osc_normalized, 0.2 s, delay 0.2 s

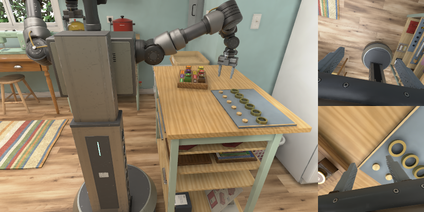R 276 -722 944, 0 1 -100, -55 -84 -1, 64. L 536 236 1181, 0 0 -100, 0 -100 0, 110. Base. Camera -893 -234 1390, 87 -5 -49, -6 -100 1

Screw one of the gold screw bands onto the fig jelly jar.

[-0.080, -0.092, -0.131, -0.002, 0.002, 0.140, -0.16, 0.000, 0.000, 0.000, 0.000, 0.000, 0.000, -1.00, 0.000, 0.000, 0.000]
